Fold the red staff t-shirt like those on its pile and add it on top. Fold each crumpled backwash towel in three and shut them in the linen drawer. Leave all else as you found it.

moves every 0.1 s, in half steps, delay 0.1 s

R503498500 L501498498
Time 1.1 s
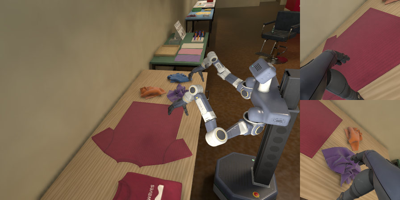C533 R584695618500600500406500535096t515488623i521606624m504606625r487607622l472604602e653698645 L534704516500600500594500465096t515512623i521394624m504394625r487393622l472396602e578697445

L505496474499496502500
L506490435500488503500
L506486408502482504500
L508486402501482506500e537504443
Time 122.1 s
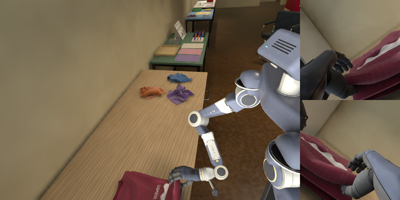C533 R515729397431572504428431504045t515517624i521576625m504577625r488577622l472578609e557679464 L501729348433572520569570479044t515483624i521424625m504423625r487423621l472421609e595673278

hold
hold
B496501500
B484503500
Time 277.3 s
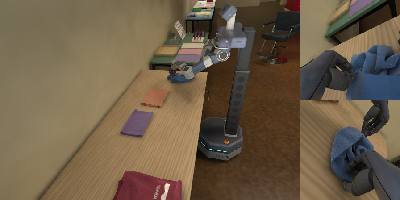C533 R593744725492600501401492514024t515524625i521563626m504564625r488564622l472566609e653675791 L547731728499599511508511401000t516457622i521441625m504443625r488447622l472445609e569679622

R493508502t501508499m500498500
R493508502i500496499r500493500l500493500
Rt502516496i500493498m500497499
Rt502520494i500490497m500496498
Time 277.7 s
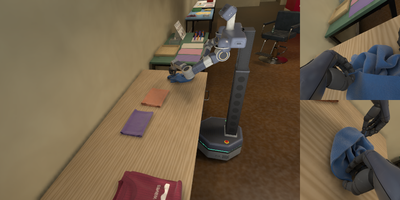C533 R592744725492600501401492514018t515528625i521559625m504561625r488559622l472561609e652675791 L547731728499599511508511401000t516457622i521441625m504443625r488447622l472445609e569679623

R499506502r500497500l501497500
Rt501509497
Rt501504499i500496499m500499501
Rt501509497i499493497m500498500r500499500l500499500
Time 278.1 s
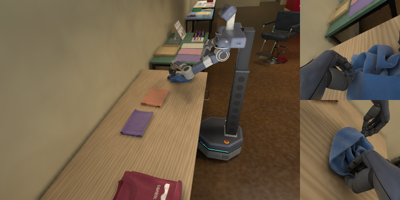C533 R591744725491600501401491514002t515539621i521556624m504558623r488555622l473556609e653675791 L547731728499599511508511401000t516457622i521441625m504443625r488447622l472445609e569679622

R500504500t502511497i499491497m500497500r500499500
Rt502512496m500497499r500498500l500498500
R500504500i500490497
R500504500t502512496m500497500r500498500l500498500
hold
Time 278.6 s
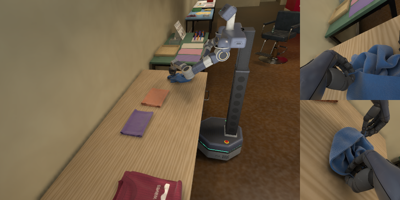C533 R591744726491600501401491514000t515540622i521555625m504555623r488553622l473554609e653675791 L547731728499599511508511401000t516457622i521441625m504443625r488447622l472445609e569679622

Ri499490496r500498500l500499500
Rt502513495i499489496m500497499l500498500
Rr500498500
Rt502514495
hold
R502496501500502500500m500497499 L500490490500496500500
R499482504500504500500 L498478479500488500500
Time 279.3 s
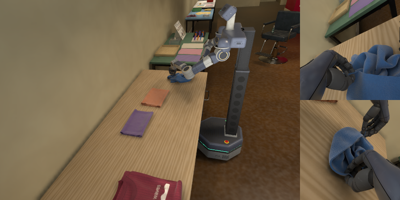C533 R591744726491600501401491514000t515540622i522554625m504554624r488550622l472552609e653675791 L547731728499599511509511401000t516457622i521441625m504443625r488447622l472445609e569679622

R497470508500504500500i498489496l500499500e495482506 L496470472500484500500
R498466509500504500500m501496499r500499500e494476508 L496466472500484500500
R498466509500504500500t502514495i498488496 L497466470500484500500
R498466509500504500500 L497468470500482500500
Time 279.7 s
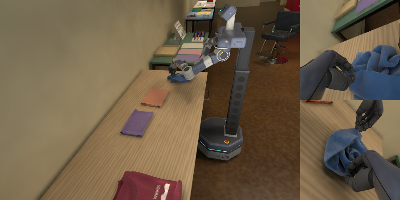C533 R590738728491600501402491517000t515541623i521554625m504554624r488549622l472551609e652672792 L546725723498599511520511403000t516457622i521441625m504443625r488447622l472445609e568677617

R498466509501506498500t502515494m500496498r500499500l500499500 L496468472500482500500e496486475
R498466509t503516494i500488496 L496468472500484500500
R496462509500504500500r500499500l500499500 L495466469500484500500
R490454513500506503500l500499500 L497464470500482500500
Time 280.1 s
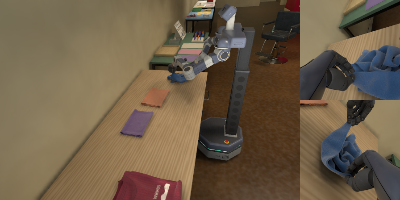C533 R589730730492600502402492520000t515540623i521553626m504553625r488548622l472550609e653668794 L545718717497599510533511406000t516457622i521441625m504443625r488447622l472445609e568674610

R489450514i498487495m501495498r500499500 L498462469502480501500
R488450516500504503500e497468508 L498462469502480501500
R486450515502504504500e494470505 L498464469502482501500
R486450515502504504500t502516494e495472504 L498464469502482501500
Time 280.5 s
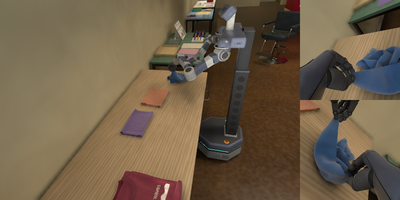C533 R586720734490599502404489524000t515541623i521553626m504552625r488547622l472549609e653663796 L544710710494599511546512412000t516457622i521441625m504443625r488447622l472445609e569673605

R486450515500506503500e498474506 L500464470500480500500
R488450513500506503500e496476505 L500464470500480500500
R488450513500504503500t503517493m500495498e498470506 L498462469502482501500
R486450515500504503500 L498462469502482501500
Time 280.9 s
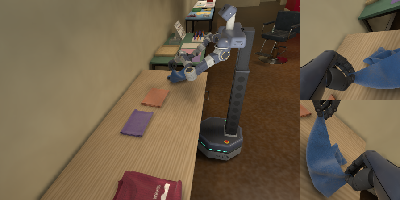C533 R583709737488599504405487528000t515541623i521553626m505553625r488547622l472549609e653657797 L543702703492599511559513420000t515457622i521441625m504443625r488447622l472445609e569671600

R481446516502504504500 L495458474502482501500
R471442516502504504500 L487452480500482503500e490474500
R462438517502502504500 L484448485500482503500e486468505
R461436516502502504500 L484446488502482504500e487470508
